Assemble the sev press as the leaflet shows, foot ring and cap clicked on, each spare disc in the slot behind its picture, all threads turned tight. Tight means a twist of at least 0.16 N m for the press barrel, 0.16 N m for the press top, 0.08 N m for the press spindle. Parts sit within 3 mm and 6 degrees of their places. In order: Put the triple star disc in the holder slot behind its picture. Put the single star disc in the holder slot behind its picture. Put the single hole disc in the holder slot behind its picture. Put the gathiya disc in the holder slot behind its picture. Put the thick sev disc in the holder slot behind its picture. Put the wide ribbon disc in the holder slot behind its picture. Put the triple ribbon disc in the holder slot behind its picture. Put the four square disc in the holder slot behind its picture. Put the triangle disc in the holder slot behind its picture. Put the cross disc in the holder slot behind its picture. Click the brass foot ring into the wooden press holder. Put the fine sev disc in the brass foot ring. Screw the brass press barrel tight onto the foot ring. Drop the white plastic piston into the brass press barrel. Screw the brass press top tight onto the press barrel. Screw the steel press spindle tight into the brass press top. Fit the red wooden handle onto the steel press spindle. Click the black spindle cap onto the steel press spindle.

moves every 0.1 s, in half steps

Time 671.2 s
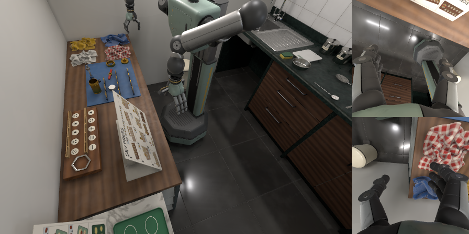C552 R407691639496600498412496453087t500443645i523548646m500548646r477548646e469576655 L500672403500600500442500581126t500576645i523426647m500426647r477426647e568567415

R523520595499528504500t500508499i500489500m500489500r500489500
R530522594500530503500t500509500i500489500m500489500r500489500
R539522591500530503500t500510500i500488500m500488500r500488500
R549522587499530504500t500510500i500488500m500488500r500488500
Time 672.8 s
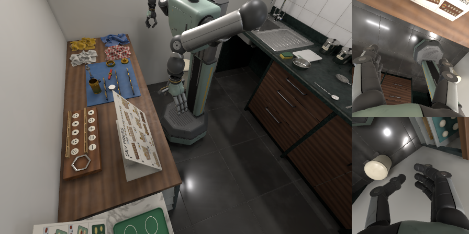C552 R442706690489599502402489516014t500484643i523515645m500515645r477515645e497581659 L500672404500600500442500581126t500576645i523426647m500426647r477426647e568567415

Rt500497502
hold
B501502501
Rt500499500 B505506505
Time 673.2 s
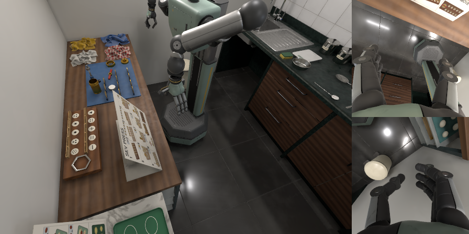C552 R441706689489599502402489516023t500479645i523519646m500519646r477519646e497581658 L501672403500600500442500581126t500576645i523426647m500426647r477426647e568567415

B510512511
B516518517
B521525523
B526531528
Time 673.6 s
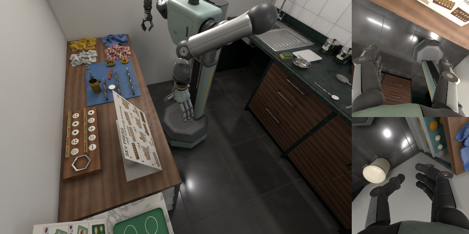C552 R432706671489599501401489510023t500479645i523520646m500520646r477520646e491581646 L508672390500600499437500578126t500576645i523426647m500426647r477426647e574567406

B529535532
B533539536
B536544540
B538547543
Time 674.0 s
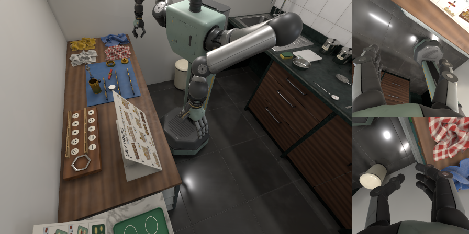C552 R417706635489599500401489498023t500479645i523520646m500520646r477520646e478581619 L525672364500600500429500570126t500576645i523426647m500426647r477426647e587567389

B541551547
B542553549
B543554549
B544555550
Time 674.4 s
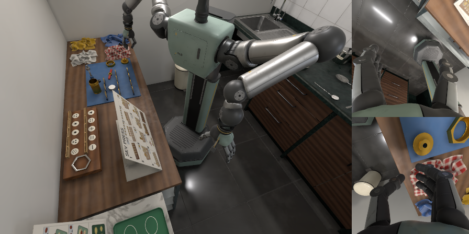C552 R405706592489599498402489485023t500479645i523520646m500520646r477520646e467581580 L547672338500600500420500560126t500576645i523426647m500426647r477426647e608567369

B544554549
B543554549
B541552547
B540549545
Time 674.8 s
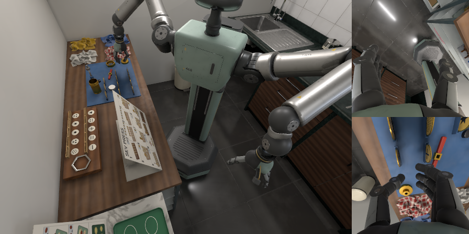C552 R398706542489599497405489471023t500479645i523520646m500520646r477520646e461581539 L576672311500600500412500548126t500576645i523426647m500426647r477426647e632567351

B537545541
B533541538
B529536533
B526531529
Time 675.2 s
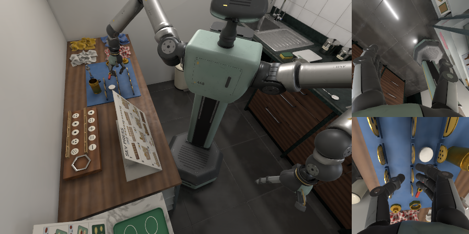C552 R398705502490599496409489460023t500479645i523520646m500520646r477520646e461581507 L603672294500600500407500537126t500576645i523426647m500426647r477426647e653567341

B522525524
B516519518
B511513512
B506507506
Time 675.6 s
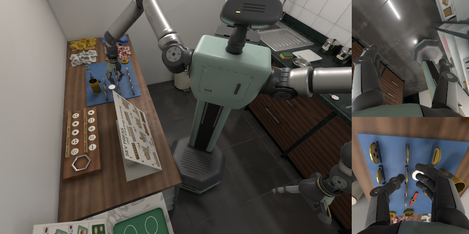C552 R400705482490599495412489455023t500479645i523520646m500520646r477520646e462581491 L616673286500600500405500531126t500576645i523426647m500426647r477426647e664567336

hold
hold
hold
hold
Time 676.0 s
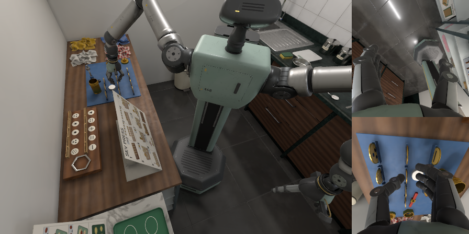C552 R399706482490599495412489455023t500479645i523520646m500520646r477520646e462581490 L616672287500600500405500531126t500576645i523426647m500426647r477426647e664567336

hold
hold
hold
hold
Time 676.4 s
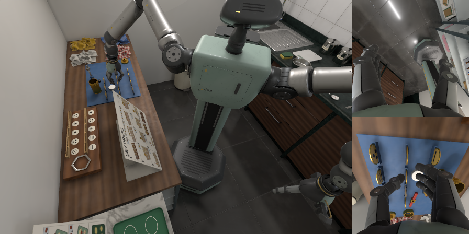C552 R400705482490599495412489455023t500479645i523520646m500520646r477520646e462581490 L617672286500600500405500531126t500576645i523426647m500426647r477426647e664567335

R495504519500506500500
R489510536500512502500
R486514542498514502500
R488514542498514502500
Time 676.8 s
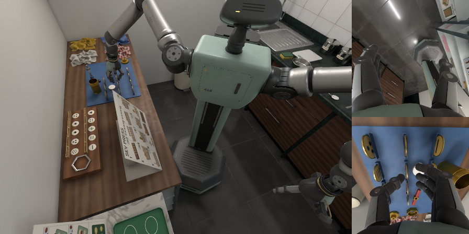C552 R397708489489599495408488462023t500479645i523520646m500520646r477520646e462584491 L617672286500600500405500531126t500576645i523426647m500426647r477426647e664567335

R489514534500512502500
R491514523500508502500
R498508512500504500500
R501500504500502500500
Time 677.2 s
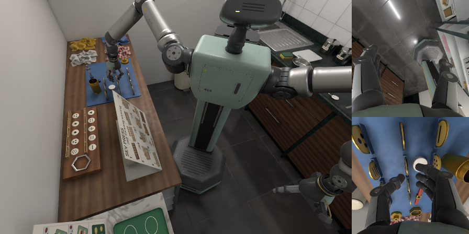C552 R395711493488599496406487467023t500479645i523520646m500520646r477520646e461587492 L616672287500600500405500531126t500576645i523426647m500426647r477426647e664567335

R502498502
hold
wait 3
R504516499t500503500i500497500m500497500r500497500
R508534499t500504500i500496500m500496500r500496500
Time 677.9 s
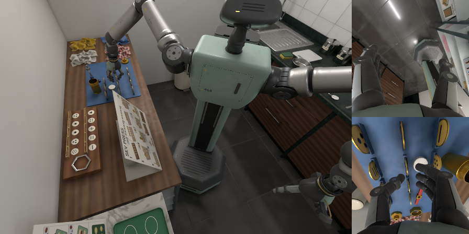C552 R396711494488599496406487467023t500479645i523520646m500520646r477520646e461588492 L617672286500600500405500531126t500576645i523426647m500426647r477426647e664567335

R508544501t500504500i500496500m500496500r500496500
R504544499t500504500i500496500m500496500r500496500
R502534500t500504500i500496500m500496500r500496500
R502524502t500504500i500496500m500496500r500496500
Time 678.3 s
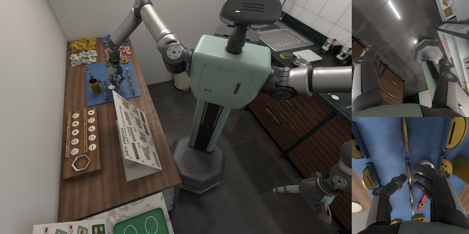C552 R397720493488599496406487467014t500483645i523515646m500515646r477515646e458594493 L616672287500600500405500531126t500576645i523426647m500426647r477426647e664567335

R502512502t500504500i500496500m500496500r500496500
Rt500504500i500496500m500496500r500496500
Rt500504500i500496500m500496500r500496500
Rt500504500i500496500m500496500r500496500
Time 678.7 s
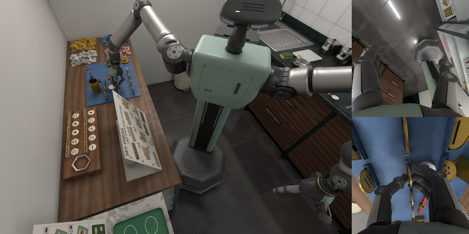C552 R397723493488599496406487467004t500488645i523510646m500510646r477510646e458595493 L617672286500600500405500531126t500576645i523426647m500426647r477426647e664567335

Rt500504500i500496500m500496500r500496500
R502496500t500504500i500496500m500496500r500496500
R502480500t500502499i500499500m500499500r500499500
R500460500t500506497i500498499m500498499r500498499
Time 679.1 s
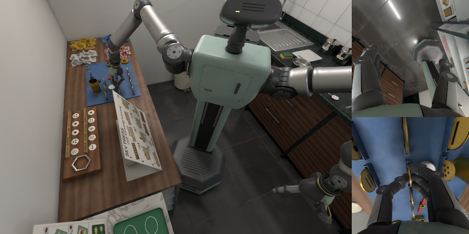C552 R397722493488599496406487467000t500490645i523507647m500507647r477507647e458594493 L616672286500600500405500531126t500576645i523426647m500426647r477426647e664567335

R499440496t500510495i500496498m500496498r500496498
R492428489r500496497
R475430467t500510496i500494498m500494498r500494498
R460444443r500495498
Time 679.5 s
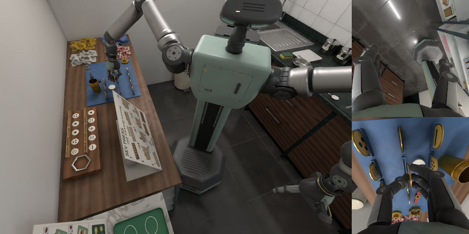C552 R394707490487599496406487467000t500491644i523507647m500507647r477507646e461585491 L617672287500600500405500531126t500576645i523426647m500426647r477426647e664567335

R447470427
R440490422
R438498418
R438498420
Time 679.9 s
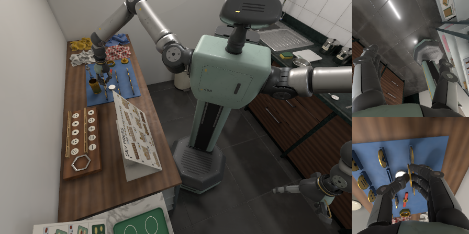C552 R381703473488599496406487467000t500491645i523506647m500506647r477507646e450586484 L616672286500600500405500531126t500576645i523426647m500426647r477426647e664567335

R440498420
R440498420
R440498422
R440498420
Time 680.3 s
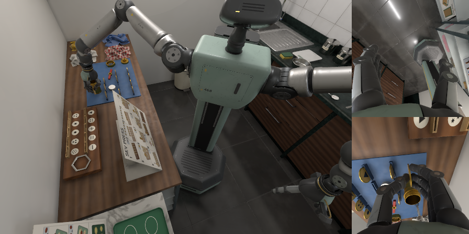C552 R367703455488599496406487467000t500491645i523506647m500506647r477507646e438591475 L616672286500600500405500531126t500576645i523426647m500426647r477426647e664567336

R440498420500502502500
R440498420
R440496420
R442496421500500500500
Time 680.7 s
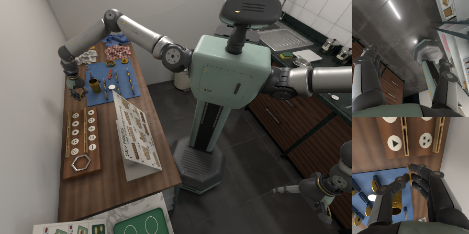C552 R354703439488599496406487468000t500491645i523506647m500506647r477507646e426599462 L616672286500600500405500531126t500576645i523426647m500426647r477426647e664567336

R445498425
R448498431
R455498442
R465502454500500502500
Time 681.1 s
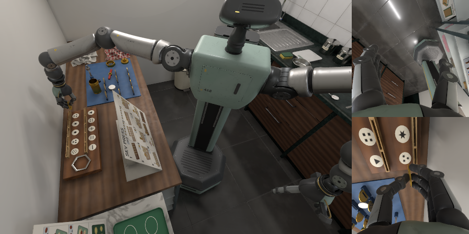C552 R341703421488599496406487468000t500491645i523506647m500506647r477507646e417613446 L616672286500600500405500531126t500576645i523426647m500426647r477426647e664567336

R477508467
R487512480
R495506491500500500500
hold
